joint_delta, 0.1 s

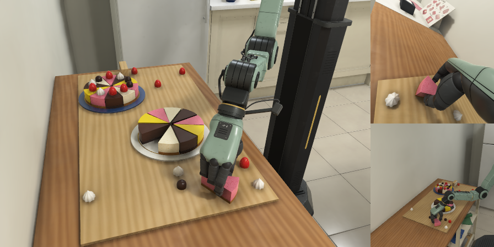R joints -53 30 77 -4 -69 6, 498 558 42, 0 1 -100, 68 73 0, 21, tips 20 27 149, 20 83 150, 8 52 86, -13 49 76. Torso joints 692. Base. Camera 753 1066 579, -25 -80 -55, -96 29 1

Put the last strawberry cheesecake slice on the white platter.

R500500500500500500485t500505499i500496499m500500497r500500497 B500500500
